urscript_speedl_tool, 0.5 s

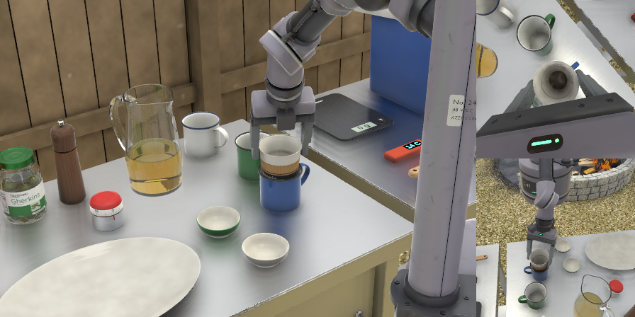R 59 686 1276, -4 94 35, 99 0 11, 84. Camera 1708, -2 48 88, 100 3 0

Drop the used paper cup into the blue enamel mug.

speedl(in_tool([-0.002, 0.000, 0.004, 0.00, 0.00, 0.00]), a=5)
rq_move(60)
